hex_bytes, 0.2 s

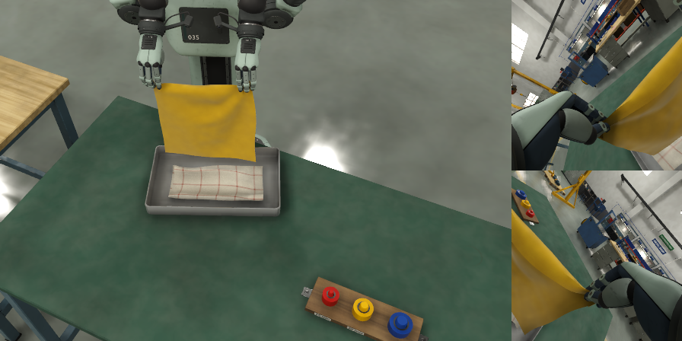R -240 844 970, -2 98 -21, -7 -21 -97, 0, tips 13 34 105, 18 43 106, 3 39 105, -11 38 102. L -30 842 956, -1 98 -21, 8 21 97, 0, tips 14 -31 103, 18 -40 105, 3 -40 106, -10 -38 102. Base. Camera 1159, 0 77 64, 100 0 0

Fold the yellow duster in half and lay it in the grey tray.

807804803800800800FE58008008008008008008008008008008008007F97FC805800800800FFF80080080080080080080080080080080080079B82B8A2
